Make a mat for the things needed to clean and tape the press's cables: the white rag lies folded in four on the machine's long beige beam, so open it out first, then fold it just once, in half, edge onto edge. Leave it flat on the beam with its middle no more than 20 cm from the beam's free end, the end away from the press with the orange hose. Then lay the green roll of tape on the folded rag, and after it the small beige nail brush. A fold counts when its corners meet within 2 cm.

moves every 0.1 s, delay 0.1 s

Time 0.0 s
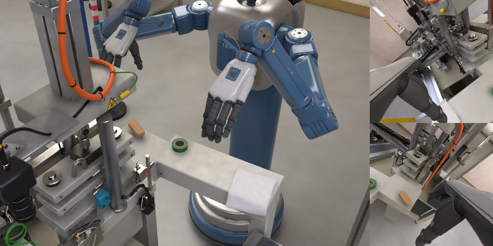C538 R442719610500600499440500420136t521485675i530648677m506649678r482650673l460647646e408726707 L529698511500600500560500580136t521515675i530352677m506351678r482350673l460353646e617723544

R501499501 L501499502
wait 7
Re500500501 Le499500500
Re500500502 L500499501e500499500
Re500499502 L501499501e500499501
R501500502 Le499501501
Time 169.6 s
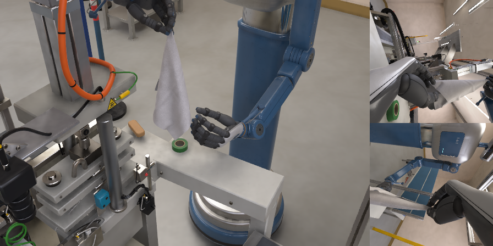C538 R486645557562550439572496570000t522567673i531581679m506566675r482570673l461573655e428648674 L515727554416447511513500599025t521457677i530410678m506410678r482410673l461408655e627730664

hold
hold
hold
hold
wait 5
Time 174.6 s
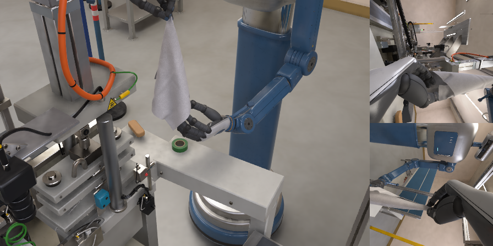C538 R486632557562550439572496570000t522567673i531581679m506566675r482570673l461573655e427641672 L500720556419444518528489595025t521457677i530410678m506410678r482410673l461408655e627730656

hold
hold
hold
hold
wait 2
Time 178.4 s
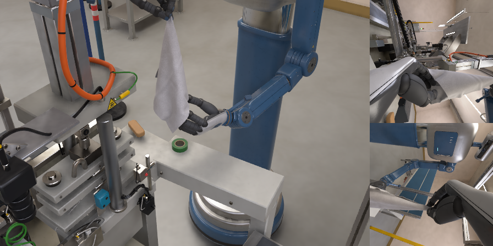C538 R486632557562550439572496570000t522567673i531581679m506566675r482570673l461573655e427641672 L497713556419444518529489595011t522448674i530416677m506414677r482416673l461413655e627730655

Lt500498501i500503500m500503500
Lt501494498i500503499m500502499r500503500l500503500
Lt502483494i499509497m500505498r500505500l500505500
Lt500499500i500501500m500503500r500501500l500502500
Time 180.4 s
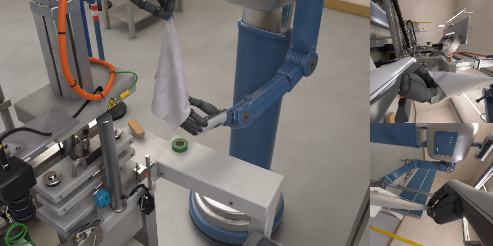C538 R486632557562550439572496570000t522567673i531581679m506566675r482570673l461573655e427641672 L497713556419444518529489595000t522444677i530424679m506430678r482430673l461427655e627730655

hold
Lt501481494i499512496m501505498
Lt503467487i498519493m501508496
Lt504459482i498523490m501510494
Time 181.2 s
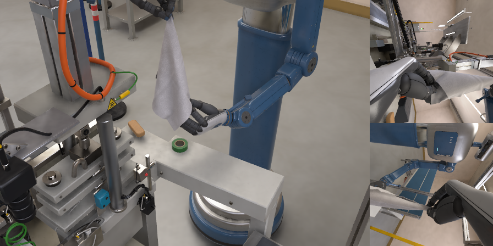C538 R486632557562550439572496570000t522567673i531581679m506566675r482570673l461573655e427641672 L497713556419444518529489595000t521437676i534430678m506429678r482430673l461427655e627730655

Li496520491
Lt504468485
hold
hold
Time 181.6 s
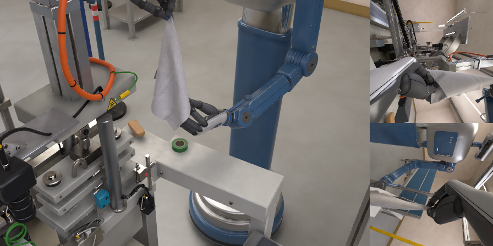C538 R486632557562550439572496570000t522567673i531581679m506566675r482570673l461573655e427641672 L497713556419444518529489595000t521436676i535429678m505429679r482430673l461427655e627730655

hold
hold
hold
hold
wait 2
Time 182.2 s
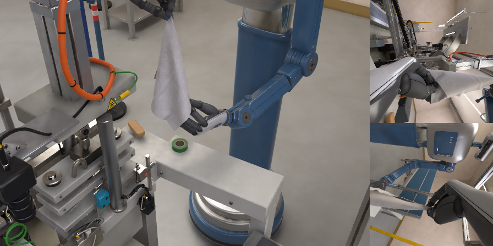C538 R486632557562550439572496570000t522567673i531581679m506566675r482570673l461573655e427641672 L497713556419444518529489595000t521436676i535429678m505429679r482430673l461427655e627730655

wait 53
Lt504472487i493517493m501509495r500499500l499499500
Lt502488494i495507496m501500497r500492500l499493500
Lt500510500i496492499m500487500r500491500l499487500
Lt501517501i498487499m500483500r500485500l500483500
Lt500522502i498488500m500484500l500489500
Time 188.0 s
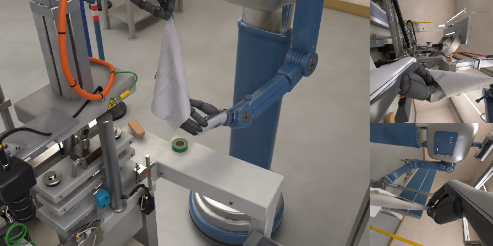C538 R486632557562550439572496570000t522567673i531581679m506566675r482570673l461573655e427641672 L497713556419444518529489595000t521435675i532425679m505426677r482424672l460421655e627730655

Lt500514501m501493499r500491500l501494500
Lt500505500i500497500m500499500
hold
L500499501500501500500t500499500
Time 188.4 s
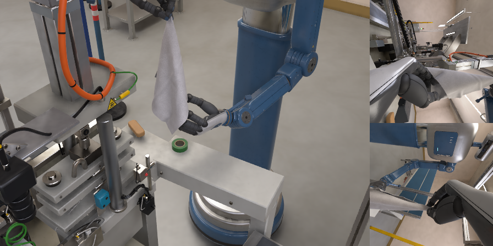C538 R486632557562550439572496570000t522567673i531581679m506566675r482570673l461573655e427641672 L497713556419444518529489595023t521456676i530413678m506411677r482412673l461409655e627730655

L497498502499503500500m500501500e500500484
L495497503498505501500
L495496503498505501500
L496496503498504500500
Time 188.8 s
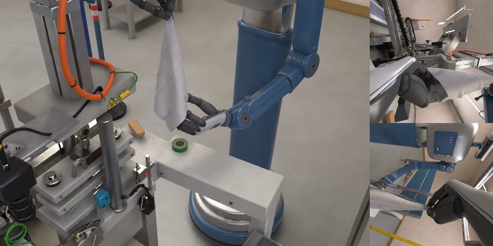C538 R486632557562550439572496569000t522567673i531581679m506566675r482570673l461573655e427641672 L496712556420444522532490594021t521455676i530413678m505412678r482411673l461409655e628730651

hold
hold
L502499501500500500500t500499500i500501500m500501500r500501500l500502500
Lt500496500i500505500m500505500r500505500l500505500
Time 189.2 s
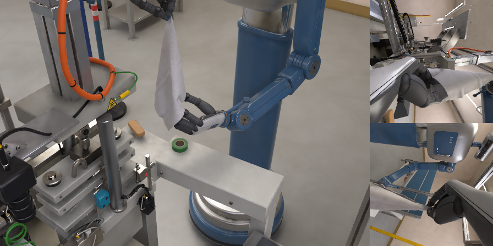C538 R486632557562550439572496570000t522567673i531581679m506566675r482570673l461573655e427641672 L495712557421444525536491593021t521455676i530413678m505412678r482411673l461409655e629730648

L501499501t500496500
Lt500496500r500504500
Lt500496499i500502499r500505500l500504500
Lt500501500i499500500r500501500l499500500
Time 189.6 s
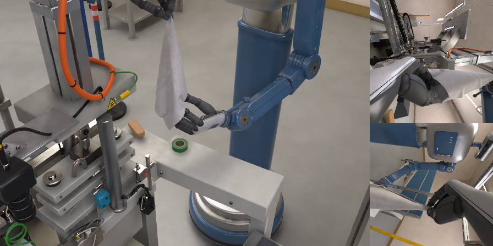C538 R486632557562550439572496569000t522567673i531581679m506566675r482570673l461573655e427641672 L495712557421444525536491593012t521451676i530417678m505417678r482416673l461414655e629730648

Lt500499500i500501500r500501500l500501500
Lt500495499i500503500m500502500r500503500l500503500
Lt501489497i500506498m500503499r500504500l500505500
Lt500501500i500499500m501500500r500499500l500499500
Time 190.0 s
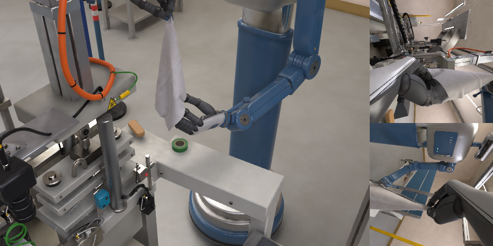C538 R486632557562550439572496570000t522567673i531581679m506566675r482570673l461573655e427641672 L495712557421444525536491593009t522449676i530419678m505418678r482419673l461416655e629730648

Lt500505502r500496500l500496500
hold
hold
Lm499499500
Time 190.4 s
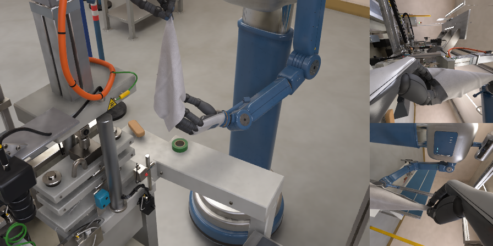C538 R486632557562550439572496569000t522567673i531581679m506566675r482570673l461573655e427641672 L495712557421444525536491593010t522450677i530418678m506418678r482417673l461415655e629730648

hold
hold
hold
hold
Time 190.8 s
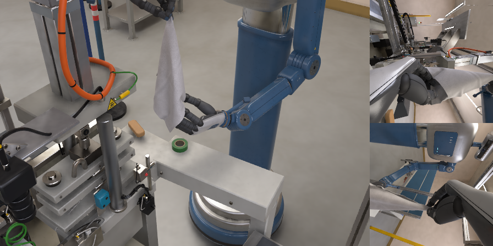C538 R486632557562550439572496570000t522567673i531581679m506566675r482570673l461573655e427641672 L495712557421444525536491593011t522450677i530418678m505417678r482417673l461414655e629730648

hold
hold
hold
L506505500i500499500r500499500l500499500
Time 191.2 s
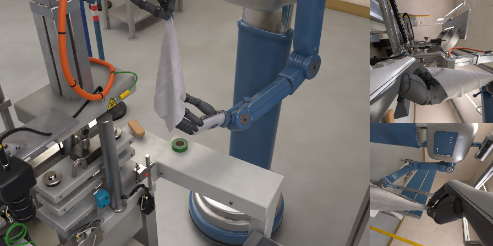C538 R486632557562550439572496570000t522567673i531581679m506566675r482570673l461573655e427641672 L495712557421444525536491593011t522450677i530418678m505417678r482417673l461414655e629730648

L510512499t500501499i500498500m500499500r500498500l500498500
L510517500t500505499i500495500m500495500r500495500l500495500
L507516501t500506500i500494500m500494500r500494500l500494500
L504510502
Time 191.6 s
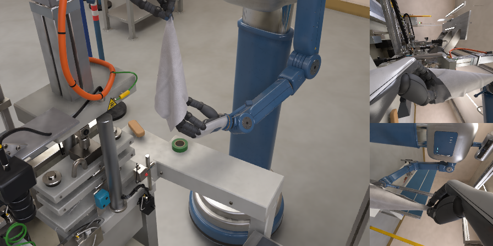C538 R486632557562550439572496570000t522567673i531581679m506566675r482570673l461573655e427641672 L497716556421444525536491593014t522451676i530416678m505416678r482415673l461412655e629730649

L501503501
Lt500501500
hold
hold
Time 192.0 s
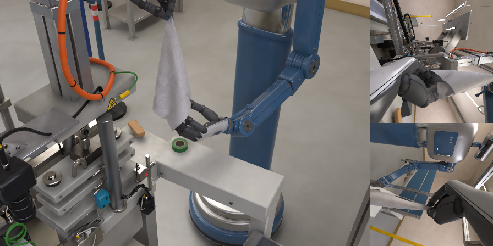C538 R486632557562550439572496570000t522567673i531581679m506566675r482570673l461573655e427641672 L498719556421444525536491593023t522456677i530411678m505411678r482410673l461407655e628730649

hold
hold
hold
hold
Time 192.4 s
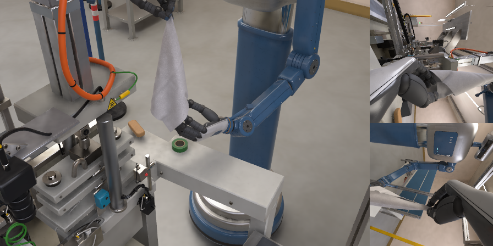C538 R486632557562550439572496570000t522567673i531581679m506566675r482570673l461573655e427641672 L498719556421444525536491593023t522456676i530411678m505411678r482410673l461407655e628730649

hold
hold
hold
hold
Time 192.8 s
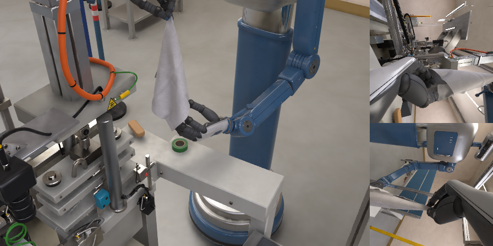C538 R486632557562550439572496570000t522567673i531581679m506566675r482570673l461573655e427641672 L498719556421444525536491593023t522456676i530411678m505411678r482410673l461407655e628730649

hold
hold
hold
L494498501500504500500
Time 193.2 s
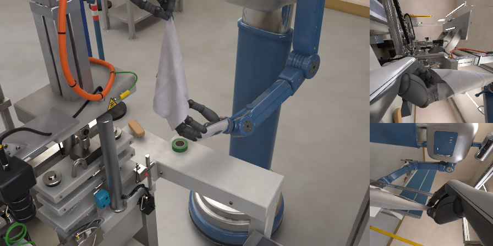C538 R486632557562550439572496570000t522567673i531581679m506566675r482570673l461573655e427641672 L498719556421444525536491593023t522456676i530411678m505411678r482410673l461407655e628730649

L488497501500507500500
L488492501500505500500e497497477
L493488502500502500500t500498500m500501500r500502500l500502500
L498483503m501500500r500504500l500504500
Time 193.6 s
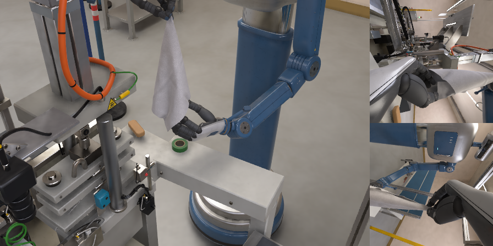C538 R486632557561550439572496569000t522567673i531581679m506566675r482570673l461573655e427641672 L494718557423444530542491591023t522456677i530411678m505411678r482410673l461407655e628729644

L501481504t500493498i500503499m500502499r500505500l500505500
L502486504t501488497i500506499m500503499r500504500l500504500
Lt501487496i500507498m500504499
R501499501 Lt499505502i500499501m500500501r500497500l500497500
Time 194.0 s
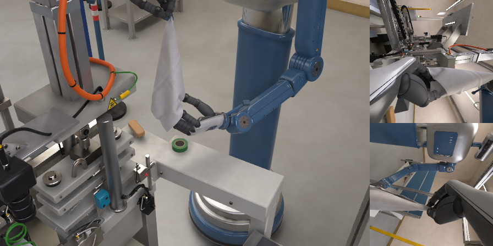C538 R486632557562550439572496570000t522567673i531581679m506566675r482570673l461573655e427641672 L494712558423444530542491590014t522449675i530414677m506413677r482415673l461412655e630729643

Lt499506502i500497501m500499501r500499500l500499500
Lt500502501i500499501m500500501r500502500l500502500
Lt501495499i500502500m500502500r500505500l500504500
Lt500497500m500501500
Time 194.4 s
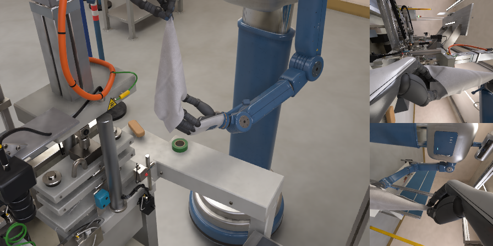C538 R486632557562550439572496569000t522567673i531581679m506566675r482570673l461573655e427641671 L494712558423444530542491590014t521450676i530414677m506413678r482415673l461412655e630729643

Lt500501501m500501500l500502500
Lr500502500l500502500
Ll500502500
Lm500501500r500502500l500502500
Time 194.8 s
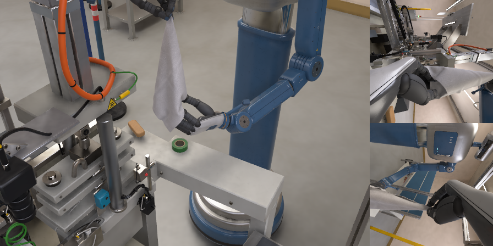C538 R486632557562550439572496570000t522567673i531581679m506566675r482570673l461573655e427641672 L494712558423444530542491590011t522448676i530416677m506415678r482419673l461416655e630729643

hold
Lt500501500
hold
Lt499504500i500499500m500499500r500494500l500495500
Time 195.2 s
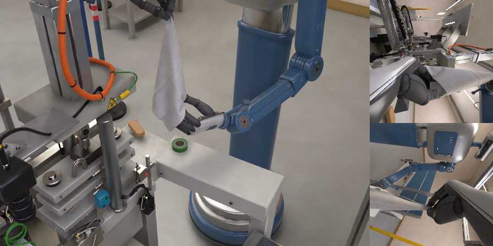C538 R486632557562550439572496570000t522567673i531581679m506566675r482570673l461573655e427641671 L494712558423444530542491590011t522448676i530416677m506416678r482420673l461418655e630729643

Lt499502500m500500501r500495500
L501499501t500500501i500502500m500502500r500498500l500498500
L502500499t500495499i500501500m500501499r500504500l500503500
Lt500499500i500499500m500502499r500502500l500503500
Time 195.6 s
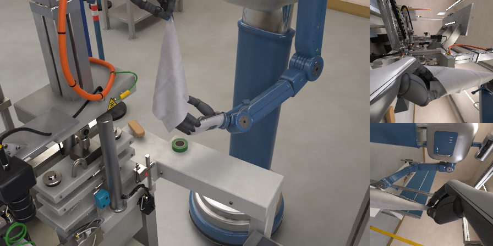C538 R486632557562550439572496570000t522567673i531581679m506566675r482570673l461573655e427641672 L494712558423444530542491590013t521451676i530416677m506416678r482416673l461413655e630729643

Lt500497500i500502500m500505500r500504500l500505500
Lt500498501i500503501m500504501r500505500l500506500
Lm500504500l501506500
Lt500496500i500504500m500505500r500506500l501506500
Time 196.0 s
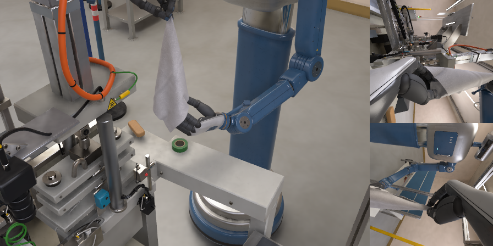C538 R486632557562550439572496570000t522567673i531581679m506566675r482570673l461573655e427641671 L494712557423444530542491590006t521447677i530418678m506421678r482421673l460419655e630729643

Lt500495500i500506500m500505500r500505500l500506500
Lt500495500i500506500m500505500r500506500
Lt500495500i500506500m500505500
Lt500494500i500507499m500505500
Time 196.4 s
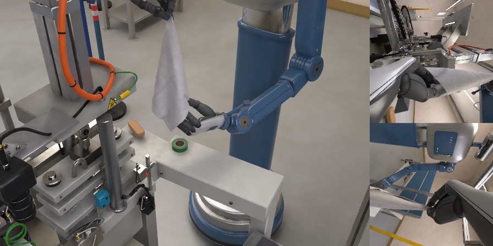C538 R486632557562550439572496570000t522567673i531581679m506566675r482570673l461573655e427641671 L494712557423444530542491590000t522443677i530423679m506426678r482428673l461427656e630729643

Lt500494498i500506498m500502499
Lt502479492i499513495m500506497
Lt503466486i498520492m501510495
Lt504461483i497523491m501511495
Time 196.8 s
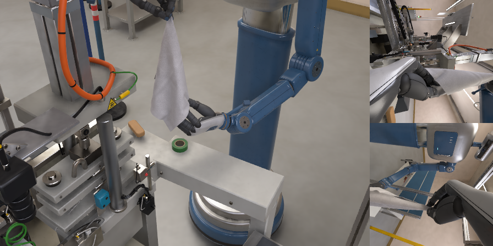C538 R486632557562550439572496570000t522567673i531581679m506566675r482570673l461573655e427641671 L494712557423444530542491590000t522443678i531425679m505428678r482430673l461427655e630729643

hold
hold
hold
hold
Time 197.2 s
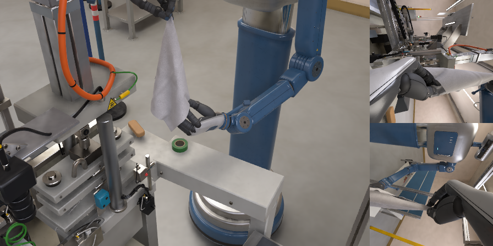C538 R486632557562550439572496570000t522567673i531581679m506566675r482570673l461573655e427641671 L494712557423444530542491590000t521441677i529425679m505430678r482430673l461427655e630729643

hold
hold
hold
hold
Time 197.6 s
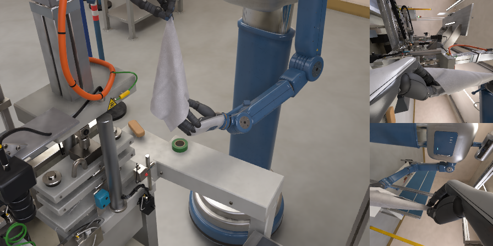C538 R486632557562550439572496570000t522567673i531581679m506566675r482570673l461573655e427641671 L494712557423444530542491590000t521441677i529424680m505430678r482430673l461427655e630729643

hold
hold
hold
hold
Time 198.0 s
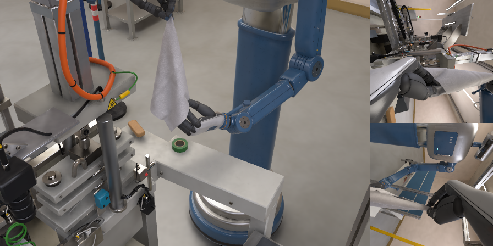C538 R486632557562550439572496570000t522567673i531581679m506566675r482570673l461573655e427641671 L494712557423444530542491590000t521440677i529424680m505429678r482430673l461427655e630729643

hold
hold
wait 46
R503500502503506503500
R504501502506513505500
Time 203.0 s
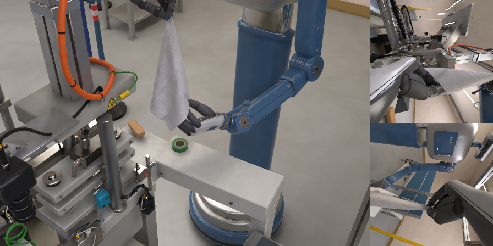C538 R486632557561550439572496569000t522567673i531581679m506566675r482570673l461573655e427641671 L494712557423444530542491590000t521440677i529424680m505429678r482430673l461427655e630729643

R504501503507516506500 L502498501
R504500504507516506500
R504499503507516505500e490487511 L502498500499500499500
R504499501508517504500 L502499499
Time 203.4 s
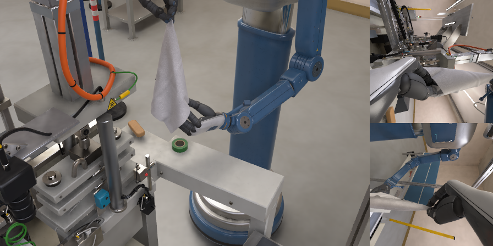C538 R487634557541562433586497551000t522567673i531581679m506566675r482570673l461573655e423639677 L494712557423444530542491590000t521440677i529424680m505429678r482430673l461427655e630729643

R503499500508517503500 L503499498
R504499499508516503500i497478492 L503499499500500499500
R504499499508516502500 L503498498499500499500
R505499500508517502500 L504498498499501499500
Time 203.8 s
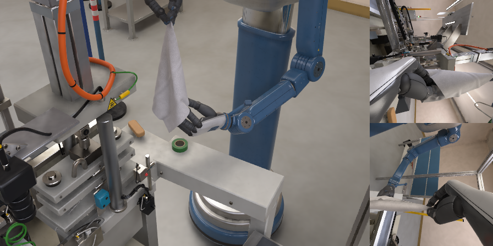C538 R487635556522572434596497528000t522567673i531581679m506566675r482570673l461573655e419633680 L495712556422446531542492590000t521440677i529424680m505429678r482430673l461427655e631729642

R505499500508517501500m501496498 L505498498499501499500
R504499499508517501500t503524489 L505498498499500499500
R504499499508517501500e499482498 L504498497499500499500
R504499499508517500500e500483497 L504498497499500498500
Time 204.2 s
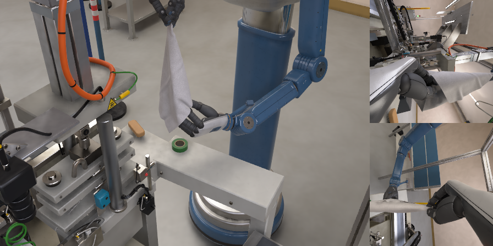C538 R487636555504581441600497503000t522567673i531581679m506566676r482570673l461573655e418626681 L496712555421447532542492590000t521440677i529424680m505429678r482430673l461427655e633728640

R504499498507517499500e501485496 L505498496498500498500
R504500498507517499500m500495497e502486495 L506498496498500498500e501499492
R504499497507517498500e503486494 L506498495498501498500e499501493
R504499498507517498500 L505497496499501498500e499500494
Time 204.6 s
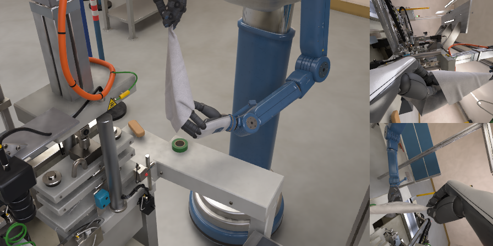C538 R488636554492587452597497478000t522567673i531581679m506566676r482570673l461573655e418618680 L498712553420450534542493590000t521440677i529424680m505429678r482430673l461427655e635727638

R503499497507517498500i498477491 L506497495498501498500e499499493
R503499497506517497500t503524489 L506497495498500498500e499498493
R503499498506517497500i497477491 L507498494498500497500e500498493
R503499498505517497500m501495498 L507497495498501497500e500498492
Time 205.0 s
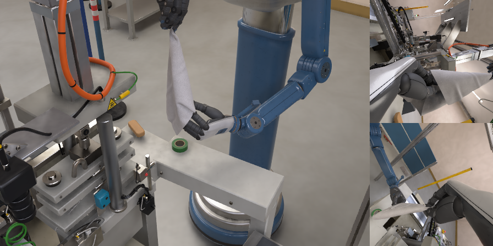C538 R488637553485592465589496454000t522568673i532581679m506566675r482570673l461573655e419612678 L500711550419453536543494590000t521440677i529424680m505429678r482430673l461427655e636727636

R503499498505518496500 L508498495498501497500
R503500497505518496500 L507497494498501497500
R502499497504517496500 L507497493497500497500
R502500497504517496500t503524488 L508497493497500497500
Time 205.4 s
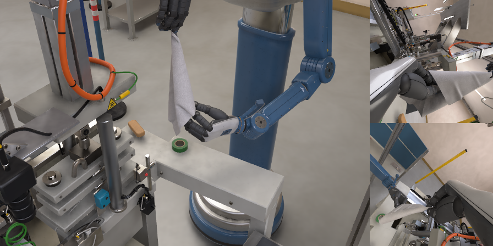C538 R489638552483596477574497432000t522568674i530582680m506566676r482570673l461573655e421608675 L503711547417458538544494590000t521440677i529424680m505429678r482430673l461427655e639726633

R501500498503517496500 L508498493498501497500
R502500498502517497500i498476491 L508497494498501497500
R502499499501517498500 L508497494497501497500
R503499499500517500500 L508497494497501497500
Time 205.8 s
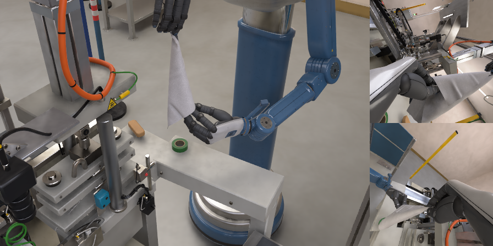C538 R490638550484598486554497416000t522568674i531582680m506566676r482570673l461573655e422605673 L506711544416463540545496589000t521440677i529424680m505429678r482430673l461427655e643725629

R502500499499517501500e505490494 L508497493497501497500
R502500499499517501500 L508497493497500496500
R502499499499517501500 L508496493497500496500
R502501499500517501500 L508496493497501497500
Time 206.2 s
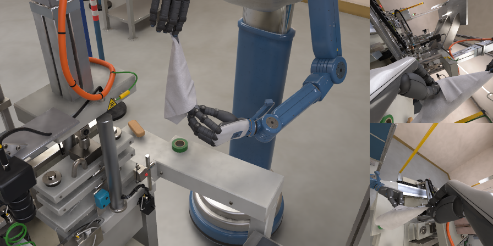C538 R490639549482598490531496405000t522568674i531582680m506566676r482570673l461573655e424600671 L509710540415469542545497589000t521440677i529424680m505429678r482430673l461427655e647722624

R502500499500517501500 L507497493498501497500e507492483
R501500499500517501500 L507497493498501497500
R502500499500517501500 L507497494497501497500
R502501499500517501500 L508497494497500496500
